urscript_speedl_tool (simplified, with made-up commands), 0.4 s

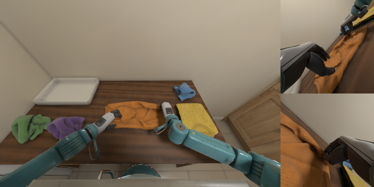R 142 525 326, -1 87 50, 0 -50 87, 0, tips 17 44 122, 22 57 125, 4 53 124. L -129 489 229, 26 88 40, -47 47 -75, 37, tips 15 -21 124, 21 -73 125, 4 -73 125. Base. Head 0 49. Camera 1353, 0 75 66, 100 0 0

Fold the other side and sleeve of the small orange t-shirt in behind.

right: speedl(in_tool([0.000, 0.000, 0.000, 0.00, 0.00, 0.00]), a=5)
right: rq_move(255)
right: set_thumb([0.000, 0.000, 0.000])
right: set_index([0.000, 0.000, 0.000])
right: set_middle([0.000, 0.000, 0.000])
left: speedl(in_tool([-0.002, -0.011, 0.063, 0.22, 0.08, 0.14]), a=5)
left: rq_move(158)
left: set_thumb([0.000, 0.000, 0.000])
left: set_index([0.000, 0.000, 0.000])
left: set_middle([0.000, 0.000, 0.000])
set_base([0.000, 0.000, 0.000])
set_head([0.00, 0.00])
